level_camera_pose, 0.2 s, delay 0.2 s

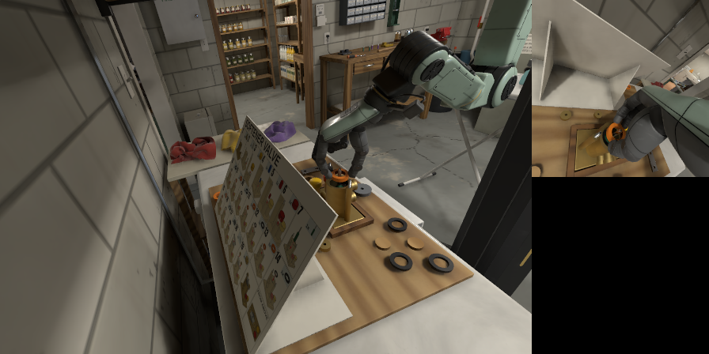R 134 322 485, 0 100 1, -96 0 29, 33, tips 19 27 149, 31 79 150, 8 79 150, -14 51 68. Base. Camera 476, -7 55 83, 99 13 0
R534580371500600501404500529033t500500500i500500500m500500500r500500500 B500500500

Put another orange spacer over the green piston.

R534584372499600500404499529019t501513498i499494499m500495498r500499501
